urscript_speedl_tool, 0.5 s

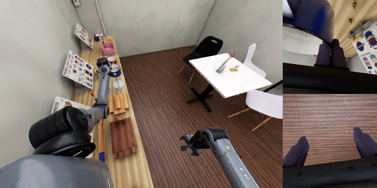R 315 734 91, 0 100 0, -50 0 87, 94. L -324 598 726, -18 79 59, -96 0 -29, 8. Base. Head 60 54. Camera 823, 0 81 59, 100 0 0

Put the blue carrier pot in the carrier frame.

speedl(in_tool([0.000, 0.000, 0.000, 0.00, 0.00, 0.00]), a=5) # right
rq_move(0) # right
speedl(in_tool([0.013, 0.001, 0.016, -0.02, 0.00, -0.01]), a=5) # left
rq_move(255) # left
set_base([0.000, 0.000, 0.000])
set_head([0.00, 0.00])
